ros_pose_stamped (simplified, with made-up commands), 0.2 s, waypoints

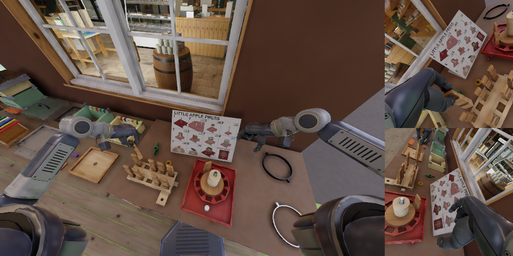R 415 -247 331, -7 6 -100, 70 71 0, 44, tips 15 6 125, 15 88 126, 6 43 74, -10 40 66, -22 39 60. L 459 269 287, 1 0 -100, -70 71 0, 5, tips 14 -35 125, 24 -54 127, 6 -56 125, -10 -42 56, -22 -41 51. Base. Camera 110 -1 801, 65 -2 -76, -2 -100 0
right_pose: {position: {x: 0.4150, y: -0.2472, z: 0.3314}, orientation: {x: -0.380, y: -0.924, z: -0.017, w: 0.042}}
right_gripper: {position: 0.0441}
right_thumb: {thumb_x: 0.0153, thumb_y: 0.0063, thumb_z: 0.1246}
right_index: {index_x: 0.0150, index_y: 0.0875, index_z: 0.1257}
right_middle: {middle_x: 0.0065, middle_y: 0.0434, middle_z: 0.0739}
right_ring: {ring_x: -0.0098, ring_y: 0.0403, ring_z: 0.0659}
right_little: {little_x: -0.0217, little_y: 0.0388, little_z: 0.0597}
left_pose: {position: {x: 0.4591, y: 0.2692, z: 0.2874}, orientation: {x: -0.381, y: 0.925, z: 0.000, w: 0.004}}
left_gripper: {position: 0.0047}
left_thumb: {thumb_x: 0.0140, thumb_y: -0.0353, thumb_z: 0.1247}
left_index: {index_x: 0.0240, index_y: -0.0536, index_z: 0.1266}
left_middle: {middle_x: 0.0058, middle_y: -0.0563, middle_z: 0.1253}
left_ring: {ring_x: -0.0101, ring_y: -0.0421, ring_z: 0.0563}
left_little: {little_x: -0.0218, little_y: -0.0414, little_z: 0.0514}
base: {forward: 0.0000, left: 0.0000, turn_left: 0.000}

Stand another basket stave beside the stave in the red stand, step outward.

right_pose: {position: {x: 0.4146, y: -0.2484, z: 0.3310}, orientation: {x: -0.380, y: -0.924, z: -0.017, w: 0.043}}
right_gripper: {position: 0.0437}
right_thumb: {thumb_x: 0.0151, thumb_y: 0.0056, thumb_z: 0.1245}
right_index: {index_x: 0.0146, index_y: 0.0878, index_z: 0.1256}
right_middle: {middle_x: 0.0065, middle_y: 0.0434, middle_z: 0.0740}
right_ring: {ring_x: -0.0098, ring_y: 0.0411, ring_z: 0.0653}
right_little: {little_x: -0.0215, little_y: 0.0389, little_z: 0.0598}
left_pose: {position: {x: 0.4441, y: 0.2133, z: 0.3196}, orientation: {x: -0.181, y: 0.983, z: -0.005, w: 0.000}}
left_gripper: {position: 0.0000}
left_thumb: {thumb_x: 0.0168, thumb_y: -0.0552, thumb_z: 0.1174}
left_index: {index_x: 0.0212, index_y: -0.0421, index_z: 0.1220}
left_middle: {middle_x: 0.0061, middle_y: -0.0492, middle_z: 0.1221}
left_ring: {ring_x: -0.0101, ring_y: -0.0426, ring_z: 0.0558}
left_little: {little_x: -0.0214, little_y: -0.0414, little_z: 0.0514}
base: {forward: 0.0008, left: 0.0002, turn_left: 0.001}
